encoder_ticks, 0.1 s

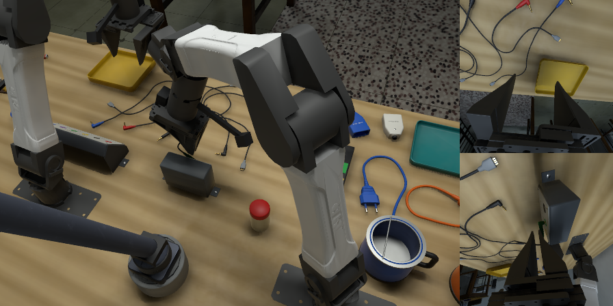R joints 60 20 93 54 74 -30, 229 40 69, -12 33 -93, -99 -5 12, 10. L joints 2 24 76 80 92 -1, 397 295 120, 1 4 -100, 5 100 4, 75. Camera -162 -263 659, 54 30 -78, 40 -91 -8
2727,2274,3102,2662,2889,1706,10,2072,2319,2911,2955,3098,2039,75

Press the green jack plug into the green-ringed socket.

2700,2298,3095,2675,2854,1673,10,2072,2319,2911,2955,3098,2039,75
